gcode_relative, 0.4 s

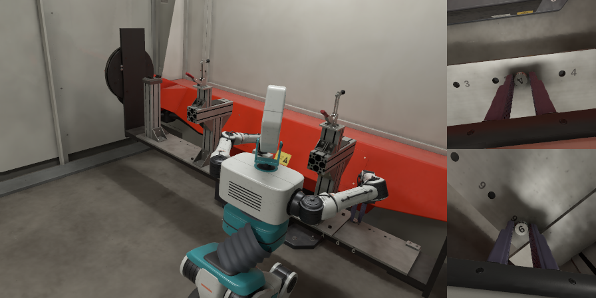R 588 -279 31, 0 0 -100, -62 78 0, 30. L 599 356 31, 0 1 -100, 2 -100 -1, 30. Base. Camera -1031 -662 1043, 71 58 -41, 66 -75 7

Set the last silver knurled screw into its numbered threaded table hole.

T1 G91 G1 X-6.2 Y-0.8 Z31.6 A0.3 B0.4 C1.5 S39.6
T2 G91 G1 X-4.4 Y-2.3 Z32.8 A0.0 B-0.1 C2.5 S39.7
